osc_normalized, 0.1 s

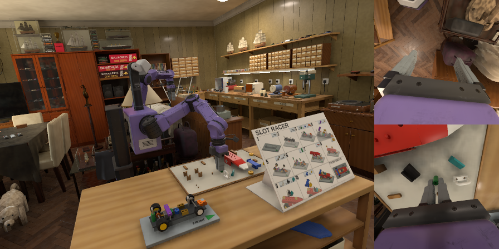R 306 -551 35, 0 0 -100, -3 -100 0, 12. L 417 404 288, 0 0 -100, 0 100 0, 94. Base. Camera -164 -1340 492, 36 90 -24, 91 -39 -9

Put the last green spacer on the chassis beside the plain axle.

[0.000, 0.000, 0.016, 0.000, 0.000, 0.000, 0.80, 0.000, 0.000, 0.000, 0.000, 0.000, 0.000, -1.00, 0.000, 0.000, 0.000]
